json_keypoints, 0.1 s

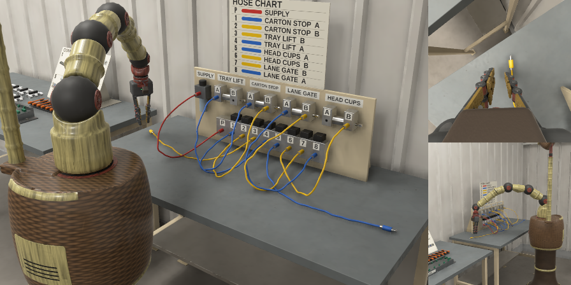R 781 267 85, 6 6 -100, 71 -70 0, 25. Base. Camera -959 -829 805, 85 37 -38, 39 -92 -2
{"arm": {"points": [773.7, 260.1, 204.1, 765.0, 283.3, 84.5, 797.3, 251.4, 84.5]}, "base": [0.0, 0.0, 0.000]}

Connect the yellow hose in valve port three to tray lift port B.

{"arm": {"points": [777.8, 258.8, 203.9, 769.0, 282.0, 84.3, 801.3, 250.1, 84.4]}, "base": [0.0, -0.1, 0.000]}
